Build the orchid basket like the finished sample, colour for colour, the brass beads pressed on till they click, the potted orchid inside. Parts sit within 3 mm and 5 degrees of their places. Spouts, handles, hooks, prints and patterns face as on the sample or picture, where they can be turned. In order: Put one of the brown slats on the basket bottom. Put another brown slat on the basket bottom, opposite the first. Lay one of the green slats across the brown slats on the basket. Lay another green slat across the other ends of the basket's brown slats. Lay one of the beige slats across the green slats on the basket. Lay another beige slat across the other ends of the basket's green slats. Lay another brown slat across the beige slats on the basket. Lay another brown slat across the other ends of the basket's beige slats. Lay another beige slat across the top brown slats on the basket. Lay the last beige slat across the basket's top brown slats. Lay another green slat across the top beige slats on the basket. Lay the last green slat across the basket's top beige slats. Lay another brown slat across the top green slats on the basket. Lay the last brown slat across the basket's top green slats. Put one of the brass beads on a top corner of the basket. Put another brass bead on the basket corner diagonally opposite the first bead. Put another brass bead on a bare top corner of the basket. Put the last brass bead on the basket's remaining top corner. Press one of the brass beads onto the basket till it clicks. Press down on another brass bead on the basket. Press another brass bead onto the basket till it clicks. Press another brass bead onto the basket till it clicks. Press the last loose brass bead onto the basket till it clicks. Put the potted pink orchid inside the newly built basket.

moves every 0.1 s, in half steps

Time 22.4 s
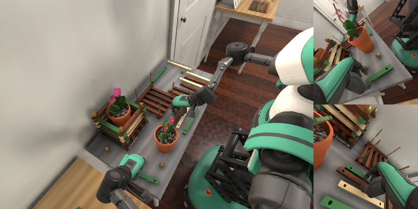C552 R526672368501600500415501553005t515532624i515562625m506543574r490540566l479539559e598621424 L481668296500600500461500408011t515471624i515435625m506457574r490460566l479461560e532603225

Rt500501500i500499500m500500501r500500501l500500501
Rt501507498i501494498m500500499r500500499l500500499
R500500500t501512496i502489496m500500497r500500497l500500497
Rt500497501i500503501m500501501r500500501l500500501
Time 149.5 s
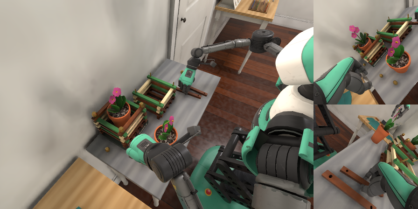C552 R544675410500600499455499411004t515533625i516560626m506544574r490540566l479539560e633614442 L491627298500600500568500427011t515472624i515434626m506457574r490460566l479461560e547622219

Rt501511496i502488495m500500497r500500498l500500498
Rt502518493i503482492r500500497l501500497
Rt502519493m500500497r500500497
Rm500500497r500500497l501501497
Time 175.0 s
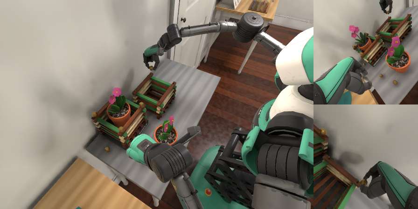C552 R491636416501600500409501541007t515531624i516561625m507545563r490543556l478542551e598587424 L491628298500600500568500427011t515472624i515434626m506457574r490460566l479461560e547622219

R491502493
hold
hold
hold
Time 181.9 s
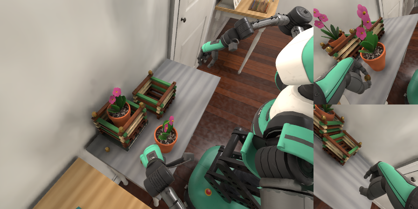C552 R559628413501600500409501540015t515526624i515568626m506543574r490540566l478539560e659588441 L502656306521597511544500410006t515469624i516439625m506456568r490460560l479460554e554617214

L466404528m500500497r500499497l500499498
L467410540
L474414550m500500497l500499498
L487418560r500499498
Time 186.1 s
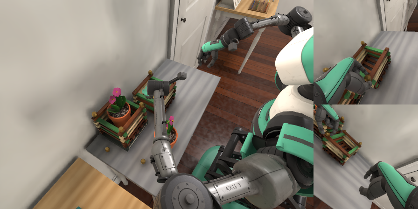C552 R559628413501600500409501540015t515526624i515568626m506543574r490540566l478539560e659588441 L502642369521598506544496410011t515471624i516436626m506455562r490457555l478458551e511589259

Lt500504500i500496500
Lt500503500m500500501r500501501l500500501
Lm500501505r500502504l500502503
Lm500502507l501502505
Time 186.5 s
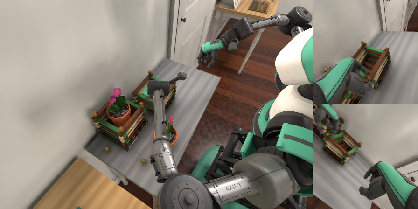C552 R559628413501600500409501540015t515526624i515568626m506543574r490540566l478539560e659588441 L502642369521598506544496410016t515475624i516433626m507455565r490458558l478459553e511589259

Lm500502507r500502506l501503504
Lr500500504l501501504
Lm500501503r500500502l500501504
Lm500500502r500500502
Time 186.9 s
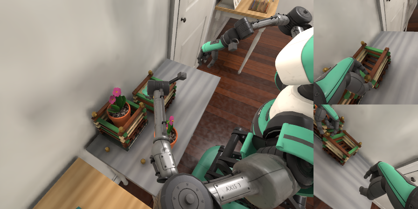C552 R559628413501600500409501540015t515526624i515568626m506543574r490540566l478539560e659588441 L502642369521598506544496410015t515475624i516432626m507457571r490459562l478461558e511589259

L500494500m500500502r500500502
L500482500m500500502l501500501
L499466494m500499502r500500502
L496450485
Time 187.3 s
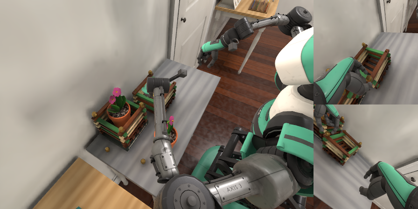C552 R559628413501600500409501540015t515526624i515568626m506543574r490540566l478539560e659588441 L502637368521598506544496410015t515475624i516432626m507457574r490459565l479461559e511588259

L490450465499500503500
L481464441498500505500r500501501e519504448
L474486418499500507500e527516432
L471506406497500508500
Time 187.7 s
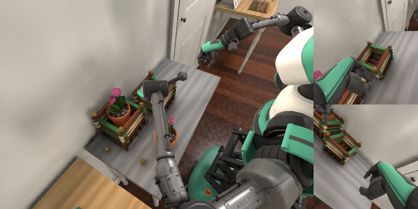C552 R559628413501600500408501540015t515526624i515568626m506543574r490540566l478539560e659588441 L498631354517598505545497411015t515475624i516432626m507456574r490460566l479461559e515589249

L471520401497500508500
L469526402497502508500
L469530402498502510500
L470530404498500510500
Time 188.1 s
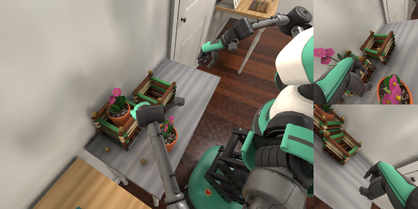C552 R559628413501600500409501540015t515526624i515568626m506543574r490540566l478539560e659588441 L491637333510599504544499410015t515475624i516432626m507456574r490460566l479461559e525599233

L473536405497500508500
L472544410497500508500
L474558420496500511500e556544459
L480572432496500511500
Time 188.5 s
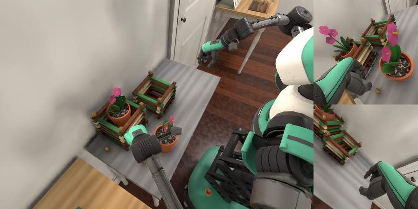C552 R559628413501600500409501540015t515526624i515568626m506543574r490540566l478539560e659588441 L486646316504600502545500411015t515475624i516432626m507456574r490460566l479461559e537608222

L485582450497502508500
L490586467498500505500
L495574483
L499554494499500503500
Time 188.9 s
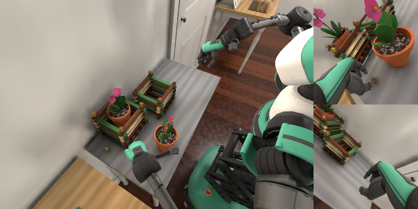C552 R559628413501600500409501540015t515526624i515568626m506543574r490540566l478539560e659588441 L484664308500600500545500411015t515475624i516432626m507456574r490460566l479461559e543611219

L500530500
L501512502
L500502500
hold
hold
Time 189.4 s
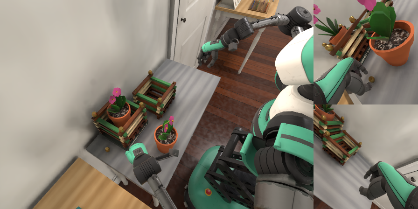C552 R559628413501600500409501540015t515526624i515568626m506543574r490540566l478539560e659588441 L484667308499600500544500410015t515475624i516432626m507456574r490460566l479461559e543611219

L500514500
L500530500
L502534499
L500528500
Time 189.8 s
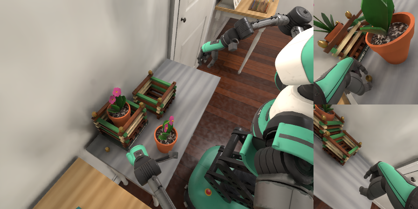C552 R559628413501600500409501540015t515526624i515568626m506543574r490540566l478539560e659588441 L484672309499600500544500410015t515475624i516432626m507456574r490460566l479461559e542611219

L500516500e502506499
hold
hold
hold
Lt500497500i500503500
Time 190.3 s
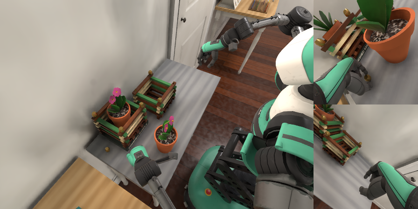C552 R559628413501600500409501540015t515526624i515568626m506543574r490540566l478539560e659588441 L484674309499600500544500410015t515475624i516432626m507456574r490460566l479461559e542611219

Lt500495500i500506500
Lt500495500
Lt500495500i500506500
Lt500498499i500504499
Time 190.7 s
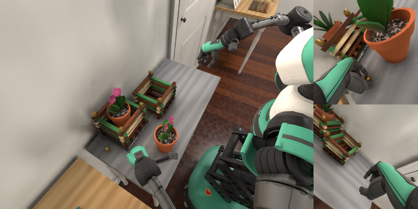C552 R559628413501600500409501540015t515526624i515568626m506543574r490540566l478539560e659588441 L484674309499600500544500410009t515471625i515437626m507456574r490460566l479461559e542611219

Lt500492498i501510497m500500498r500499498l500500499
Lt501485495i503516494m500500497r500500497l500500497
Lt501482494i503516494m500500497l501500497
Lt502481494i503516494m500500497r500500497
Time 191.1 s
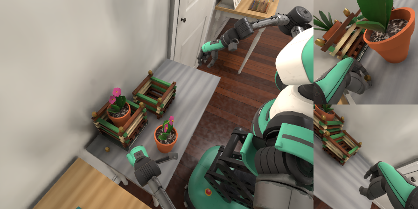C552 R559628413501600500409501540015t515526624i515568626m506543574r490540566l478539560e659588441 L484674309499600500544500410007t515470624i516439625m507456571r490460563l479461557e542611219

Lt501482495m500500497r500500497l501499497
Lm500500497
Lt502483495m500500497r500500497
L500496500m500500497r500500497l500500498
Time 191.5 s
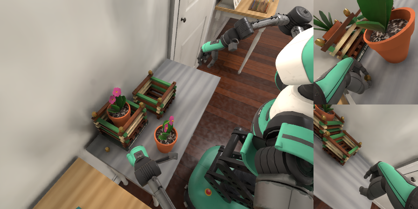C552 R559628413501600500409501540015t515526624i515568626m506543574r490540566l478539560e659588441 L484674308499600500544500410007t515470624i517439625m507456567r490460560l479460554e542611219

L500488500
L501476502m500500497r500499498l500500498
L502458506
L503440512
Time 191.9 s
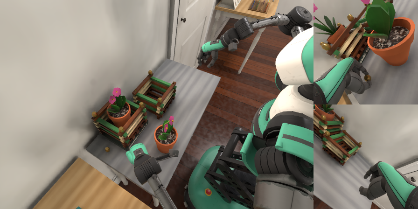C552 R559628413501600500409501540015t515526624i515568626m506543574r490540566l478539560e659588441 L484667309499600500544500410007t515470624i517439625m507456564r491459558l479460552e542611219

L507424525m500499498r499499499l500499499
L510414539
L513414551
L517418560r500499499l500499499
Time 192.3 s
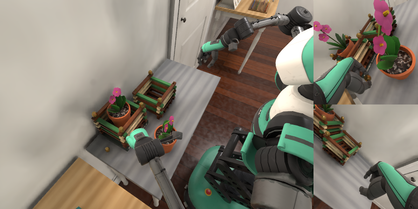C552 R559628413501600500409501540015t515526624i515568626m506543574r490540566l478539560e659588441 L486650318499600500544500410008t515470624i517439625m507455563r490459557l479459551e538608221

L519426570
L522436577
L524450586
L526462591
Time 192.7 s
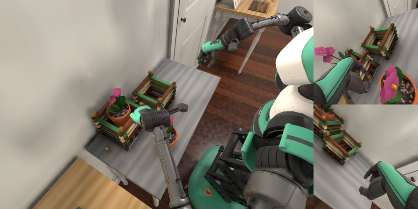C552 R559628413501600500409501540015t515526624i515568626m506543574r490540566l478539560e659588441 L490638335499600500544500410008t515470624i517439625m507455563r490458556l478458551e526601231

L524474596t503482494r500499500e450450571
L518484599e453446579
L503490599
L488496599
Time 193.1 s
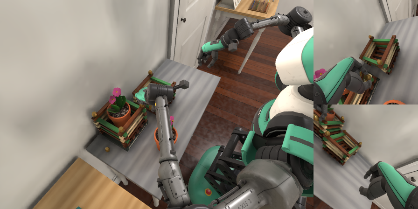C552 R559628413501600500409501540015t515526624i515568626m506543574r490540566l478539560e659588441 L493635356500600499544500410007t516469624i517439625m507455563r490457556l478458550e516590247

L467496597
L454500591
L445504585e480486591
L440506578e486492584
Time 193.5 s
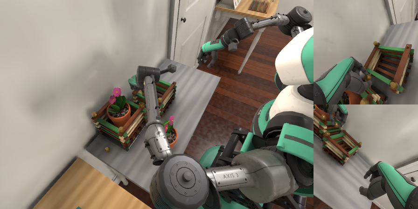C552 R559628413501600500409501540015t515526624i515568626m506543574r490540566l478539560e659588441 L483635375500600500544499410007t516469624i517439625m507455563r490457556l478458550e509585267

L441504566e491498576
L451504554
L464502537
L477502523
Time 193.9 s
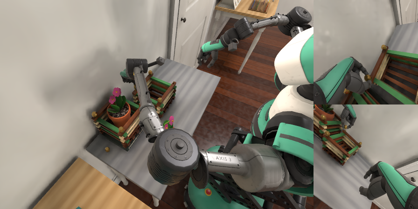C552 R559628413501600500409501540015t515526624i515568626m506543574r490540566l478539560e659588441 L474636385500600500544500410007t516469624i517439625m507455563r490457556l478458550e507586281

L487500510
L493500505501500502500
hold
hold
hold
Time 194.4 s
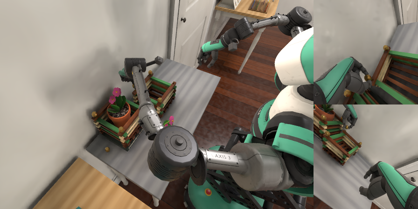C552 R559628413501600500409501540015t515526624i515568626m506543574r490540566l478539560e659588441 L472636386500600500544500410007t516469624i517439625m507455563r490457556l478458550e507586283

L500502500494500501500
L501506502489500500500
L503510503489500500500
L503514501
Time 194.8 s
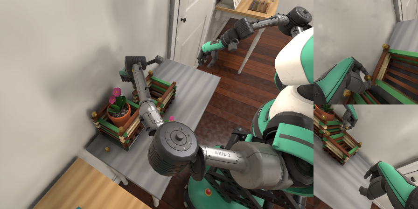C552 R559628413501600500409501540015t515526624i515568626m506543574r490540566l478539560e659588441 L473637387500600495544495410007t516469624i517439625m507455563r490457556l478458550e508586286

L500514500496500502500
L499516498
L500516500500500500500
L500514500
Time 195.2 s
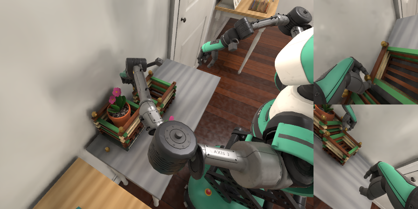C552 R559628413501600500409501540015t515526624i515568626m506543574r490540566l478539560e659588441 L472641387499600493544494410007t516469624i517439625m507455563r490457556l478458550e507587287

L500508500
hold
hold
Lt501491498i500508498
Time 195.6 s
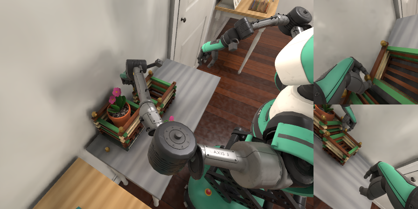C552 R559628413501600500409501540015t515526624i515568626m506543574r490540566l478539560e659588441 L472642387499600493544494410007t516469624i517439625m507455563r490457556l478458550e507587287

Lt500501500i500501500
Li500499500
Lt500501500i501499500
Lt500501500i500498500
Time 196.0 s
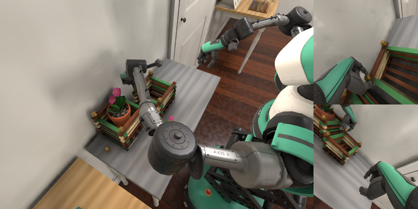C552 R559628413501600500409501540015t515526624i515568626m506543574r490540566l478539560e659588441 L472642387499600493544494410011t516472624i517437626m507455562r490457556l478458550e507587287

Lt500502500i500497500
L502500499t500504500i500496500
Lt500503500m500500502r500501501l500501501
Li499498500m500501506r500500503l500501503
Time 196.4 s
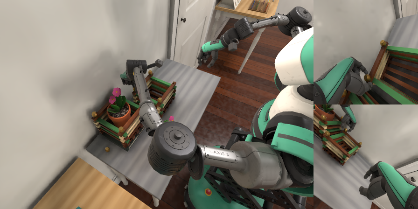C552 R559628413501600500409501540015t515526624i515568626m506543574r490540566l478539560e659588441 L473642386499600493544494410016t516475624i517433626m507455563r490457556l478459551e507587287

Li499499500m500502507r500501504l500502506
Lt499500500m500501507r500503504
Lm499500506r500502506l500501502
Ll501500502
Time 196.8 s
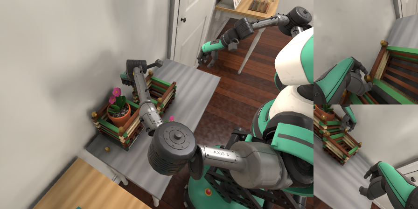C552 R559628413501600500409501540015t515526624i515568626m506543574r490540566l478539560e659588441 L473642386499600493544494410016t515475624i516432626m506457572r490460563l478461556e507587287

hold
L500494500m500500501r500500502
L500484500m500500501l500500502
L500468496
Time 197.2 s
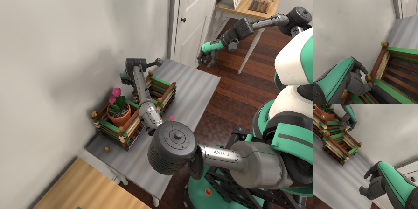C552 R559628413501600500409501540015t515526624i515568626m506543574r490540566l478539560e659588441 L472640386499600493544494410016t515475624i516432626m506457574r490460565l479461558e507587287

L505452487e504478485
L510440467l500500501e507470466
L518430445
L523432427
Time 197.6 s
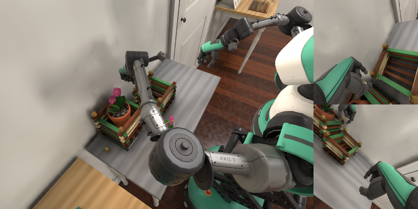C552 R559628413501600500408501540015t515526624i515568626m506543574r490540566l478539560e659588441 L475627378499600494544495410016t515475624i516432626m506457574r490460566l478461559e509582280

L526432417502500499500
L528438412
L526444408502500499500
L521456402
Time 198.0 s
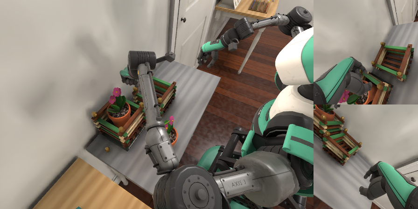C552 R559628413501600500408501540015t515526624i515568626m506543574r490540566l478539560e659588441 L481615360498600496544497410016t515475624i516432626m506457574r490460566l478461559e512581262

L512468397501500497500
L497492397501500497500e529530416
L477520401e530540422
L457542414501500497500e526542439
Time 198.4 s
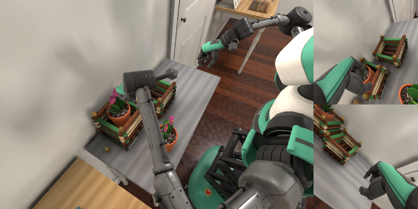C552 R559628413501600500409501540015t515526624i515568626m506543574r490540566l478539560e659588441 L479615339499600497544498410016t515475624i516432626m506457574r490460566l478461559e518588244

L439550428
L422550444502500499500
L410544458
L405544467
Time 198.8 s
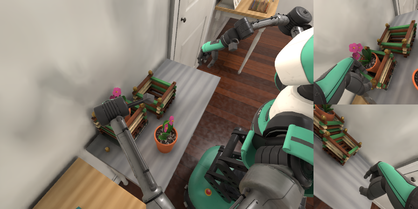C552 R559628413501600500409501540015t515526624i515568626m506543574r490540566l478539560e659588441 L465624328500600498544498410016t515475624i516432626m506457574r490460566l478461559e520594239

L406548473501500502500
L414562478503500501500
L429576482
L449592487e486510519
